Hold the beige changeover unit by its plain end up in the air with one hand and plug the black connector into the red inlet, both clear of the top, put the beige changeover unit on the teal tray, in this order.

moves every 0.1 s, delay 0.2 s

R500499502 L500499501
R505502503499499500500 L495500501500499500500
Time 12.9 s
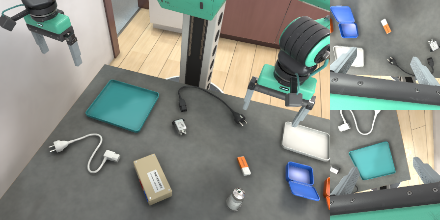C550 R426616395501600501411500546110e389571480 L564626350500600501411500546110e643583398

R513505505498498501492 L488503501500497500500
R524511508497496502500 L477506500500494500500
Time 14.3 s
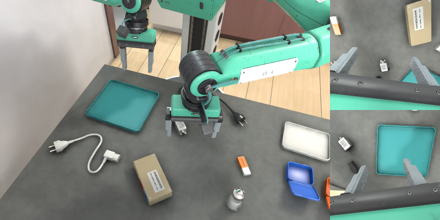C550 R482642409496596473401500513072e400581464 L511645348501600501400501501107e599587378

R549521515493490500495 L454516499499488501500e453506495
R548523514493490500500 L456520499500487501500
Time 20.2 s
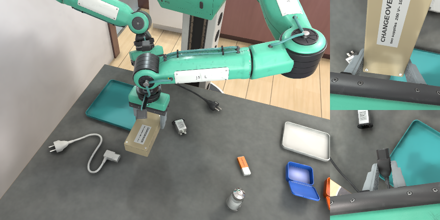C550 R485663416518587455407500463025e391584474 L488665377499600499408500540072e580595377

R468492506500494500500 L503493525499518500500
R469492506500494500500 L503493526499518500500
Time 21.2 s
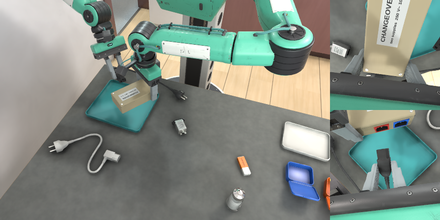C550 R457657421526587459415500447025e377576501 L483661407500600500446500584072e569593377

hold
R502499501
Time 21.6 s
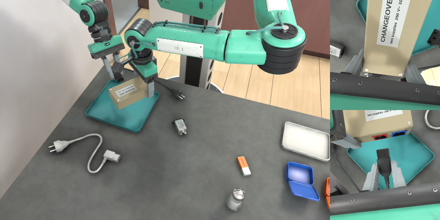C550 R456658421526587459416500446025e377576502 L482661408500600500446500584072e568594378

hold
R502499501
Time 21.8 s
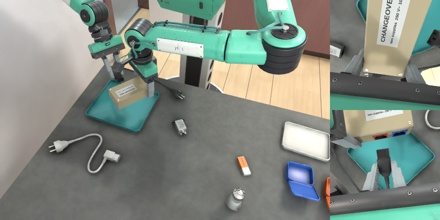C550 R456658421526587459416500446025e377576502 L482661408500600499446500584072e568594377

hold
L501498501
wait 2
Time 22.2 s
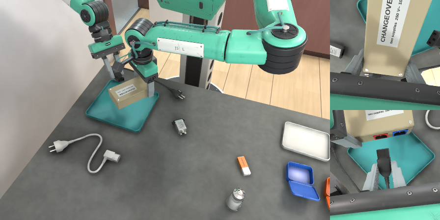C550 R456658421526587459416500446025e377576502 L482661408500600499446500584072e568594377

L500497501497500500500
L500496501495501500500
L499494502491502499500
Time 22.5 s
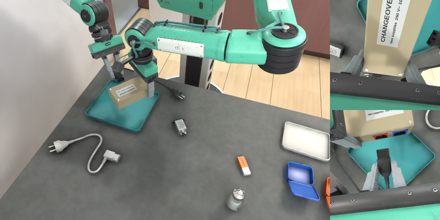C550 R456658421526587459416500446025e377576502 L482661408500600498446502584072e568593378

L499493502489502498500
L498492503488502498500
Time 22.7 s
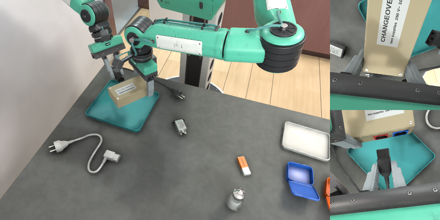C550 R456658421526587459416500446025e377576502 L481660408501600492447507585072e566592378

L498492503488502498500
L499493502491502499500
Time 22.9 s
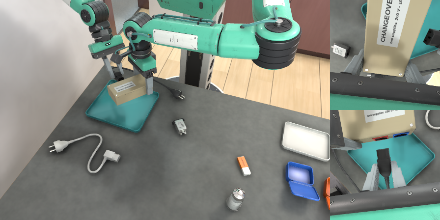C550 R456658421526587459416500446025e377576502 L481659409502599484449515585072e562589378

L499494501493502500500
hold
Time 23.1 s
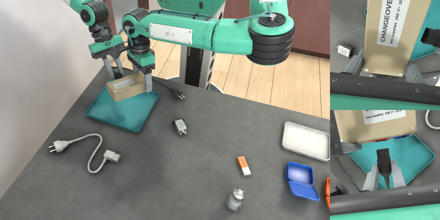C550 R456658421526587459416500446025e377576502 L480657409503597477450522584072e559587379

hold
hold
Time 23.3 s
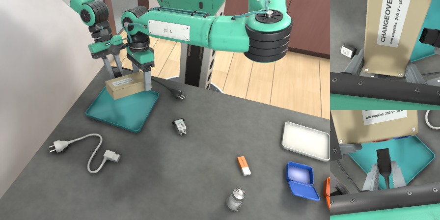C550 R456658421526587459416500446025e377576502 L480657409503596474451524584072e558586379

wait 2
L502499501
L502499500
hold
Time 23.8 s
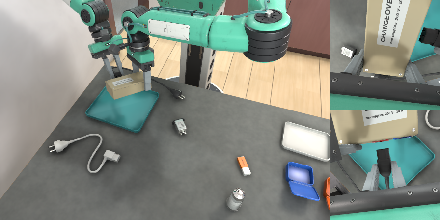C550 R456658421526587459416500446025e377576502 L480657409503596474451524584072e558586379

hold
hold
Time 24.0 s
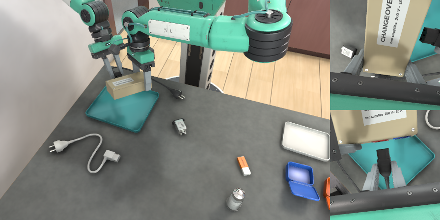C550 R456658421526587459416500446025e377576502 L480657409503596474451524584072e558586379

R503499499501500500500
R504498497
R505497496
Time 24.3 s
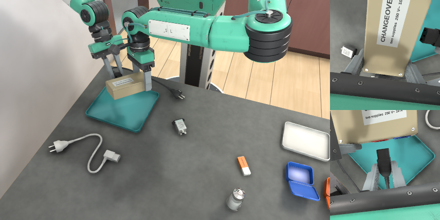C550 R457658421526587459416500446025e377576501 L480657409503596474451524584072e558586379

R505497496
R505498495500501500500 L501499501
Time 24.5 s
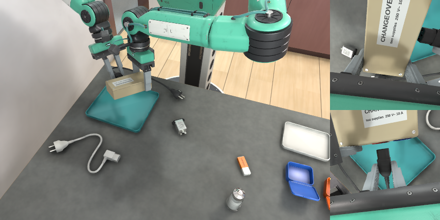C550 R457657420526588460416501446025e378575500 L480657409503596474451524584072e558586379

R504498495 L501499501500499500500
R504498496 L501499501502499501500
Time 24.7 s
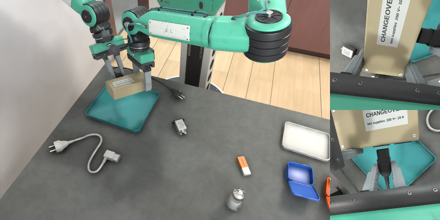C550 R458657419526588459415501447025e378575498 L480657409503596474451524584072e558586379

R503498498 L501500502504499501500
R503498499 L501501502506499502500
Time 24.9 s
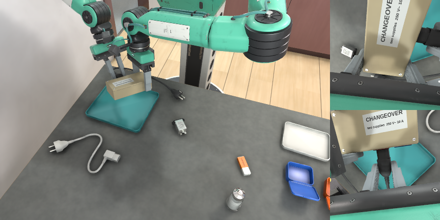C550 R459657418526588459415501447025e379575497 L480657409503597475450523584072e559587379

R502498499 L501502502508499502500
R502498499 L502502502509499502500
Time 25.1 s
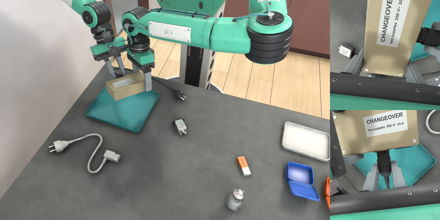C550 R459657418526588460415501447025e379575497 L480658410502598479450519584072e560588379

L502503502509499501500
R502497499 L501502503509498501500
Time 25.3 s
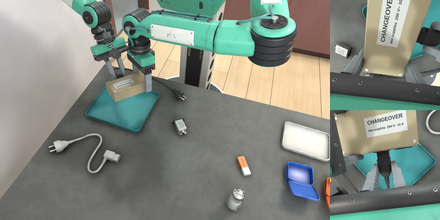C550 R459657417526588460415501447025e379575496 L480658410501599486449513585072e563590378

L501501503508499501500
L501501503506499501500e506503499
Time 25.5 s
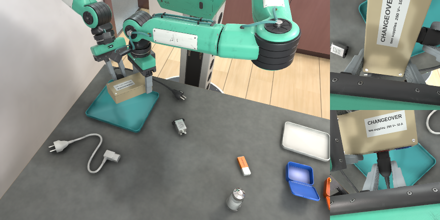C550 R459657417526588460415501447024e379575496 L480659410500600493448506585072e565592378

L501501503504500501500
L500500502502500500500
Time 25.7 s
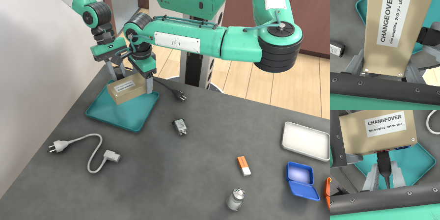C550 R459657417526588460415501447024e380575496 L481659410499600497447502585072e566593378

hold
hold
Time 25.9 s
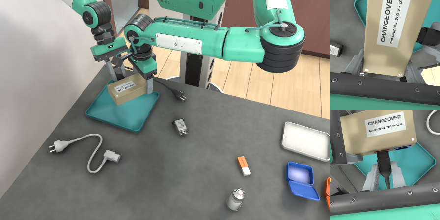C550 R459657417526588460415501447024e380575496 L481659411498600499446500584072e567593378

hold
hold
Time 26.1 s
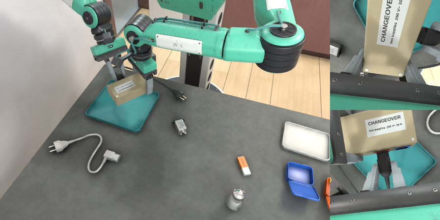C550 R459657417526588460415501447024e380575496 L480659411499600499446500584072e567593378

hold
hold
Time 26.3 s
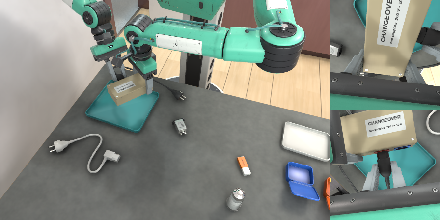C550 R459657417526588460415501447024e380575496 L480659411499600499446500584072e567593378

hold
hold
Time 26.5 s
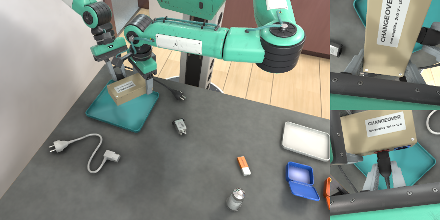C550 R459657417526588460415501447024e380575496 L480659411499600499446500584072e567593378

hold
hold
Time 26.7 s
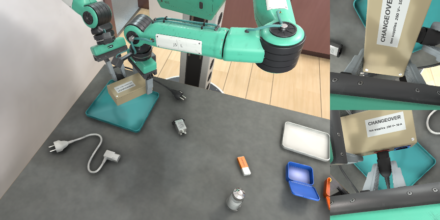C550 R459657417526588460415501447024e380575496 L480659411499600499446500584072e567593378

hold
hold
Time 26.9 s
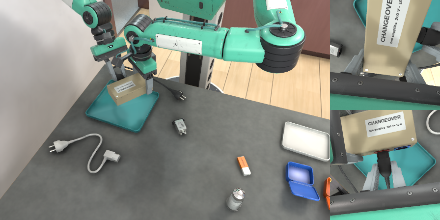C550 R459657417526588460415501447024e380575496 L480659411499600499446500584072e567593378

hold
hold
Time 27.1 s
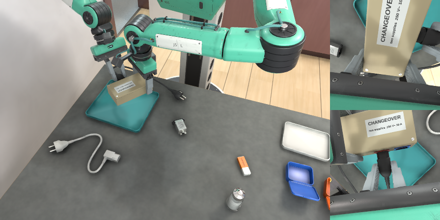C550 R459657417526588460415501447024e380575496 L480659411499600499446500584072e567593378

hold
hold
hold
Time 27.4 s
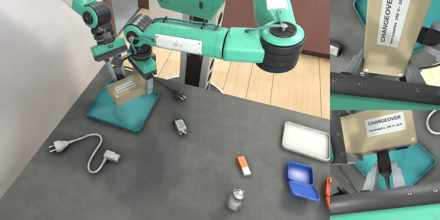C550 R459657417526588460415501447024e380575496 L480659411499600499446500584072e567593378

hold
R502496500501499501500
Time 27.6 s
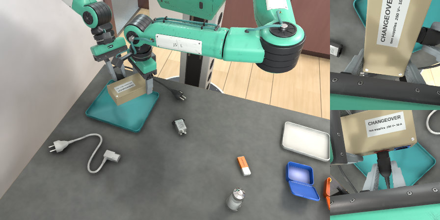C550 R459657417526588460415501447024e380575496 L480659411499600499446500584072e567593378

R502495499502499502500
R503495498499500500500 L500500502
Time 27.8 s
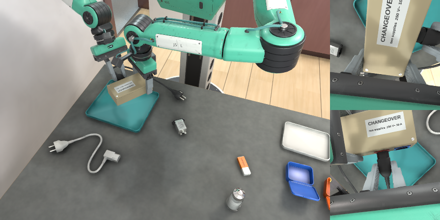C550 R459656417525589461415501447024e380574495 L480659411499600499446500584072e567593378

R504496497496500498500 L500500503500502499500
R505497496496500497500 L499500504500503500500
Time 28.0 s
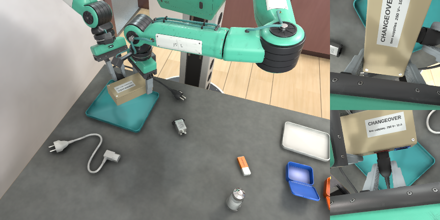C550 R459656417524589462415500447024e380573494 L480659410498600499446500584072e567593378

R506497494 L499500504501503500500
R506497493 L499500505501504500500
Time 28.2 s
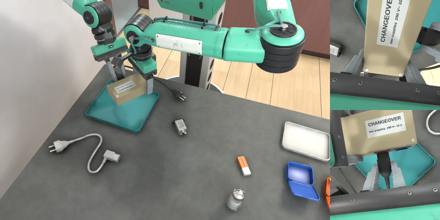C550 R460656416525588461415501447024e380574495 L480659410499600499446500584072e567593378

R506497493498500498500 L498499506501505501500
R506497493 L497499508501506501500
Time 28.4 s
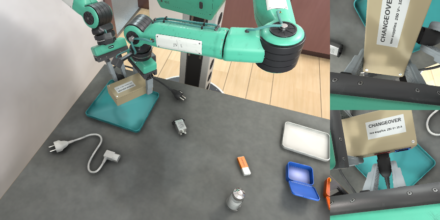C550 R460656415525589461415501447024e381574494 L481659410499600499447500584072e567593378

R506497493497500497500 L496498509501507502500
R507498492
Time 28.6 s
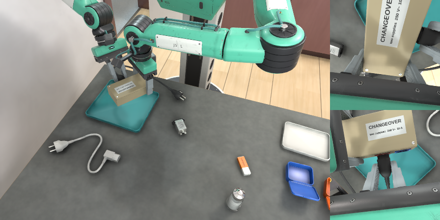C550 R460656415525589461415501447024e381574493 L481660410499600499447500585072e567593378

R507498492 L496498510
R507498492
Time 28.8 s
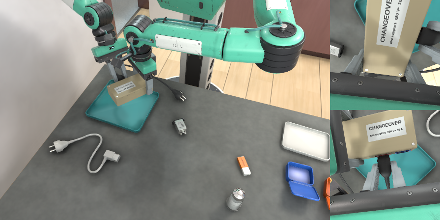C550 R461656415525589461415501447024e381574493 L481660410500600499447501585072e567593378

L496498510502507503500
hold
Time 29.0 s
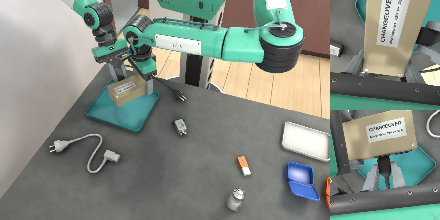C550 R461656414526588461415501447024e381574493 L481660410500600499447501585072e567593378

hold
R506497493496499498500 L496497510502507503500
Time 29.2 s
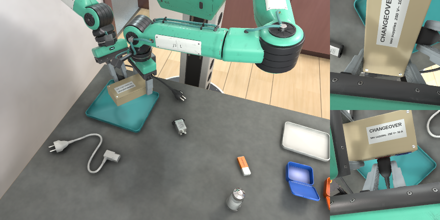C550 R461656414526588461415501447024e381574493 L481660410500600499447501585072e567593378

L495497511502508503500
R507498493496500497500
hold
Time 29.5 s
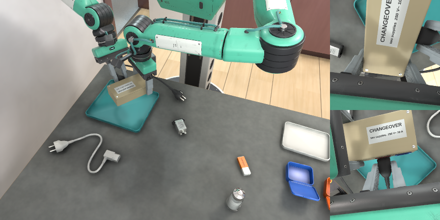C550 R461656414526588461415501447024e381574493 L481660410499600499448500585072e567593378

hold
hold
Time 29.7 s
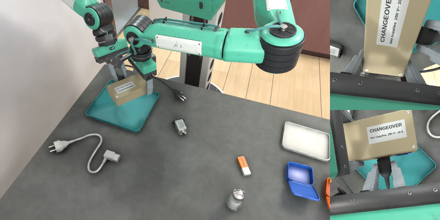C550 R461656414526588460415501447024e381575493 L481660410500600499448501585072e567593378

R505498494497500498500 L496497509501505502500
R504498496498500499500 L497497507501503502500
R503498498499500499500 L499497505501501502500
